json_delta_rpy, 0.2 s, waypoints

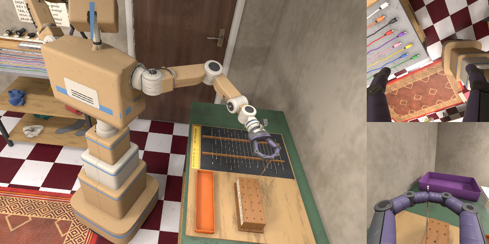R -24 -848 313, -74 -67 -9, -67 74 -1, 0, tips 0 -6 129, 0 6 130. L 349 468 245, 0 0 -100, -1 -100 0, 126, tips 0 75 146, 0 -74 147. Base. Camera -744 -770 1030, 68 28 -68, 46 -88 9

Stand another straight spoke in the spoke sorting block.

{"right": {"position": {"x": -9.3, "y": -19.2, "z": -0.4}, "rotation": {"roll": -3.1, "pitch": 3.1, "yaw": 1.0}, "thumb": {"thumb_x": 0.0, "thumb_y": 2.4, "thumb_z": -1.7}, "index": {"index_x": 0.0, "index_y": -3.9, "index_z": -2.4}}, "left": {"position": {"x": -0.2, "y": -0.7, "z": 0.3}, "rotation": {"roll": 0.1, "pitch": 0.0, "yaw": 0.1}}, "base": {"forward": 0.0, "left": 0.1, "turn_left": 0.1}}
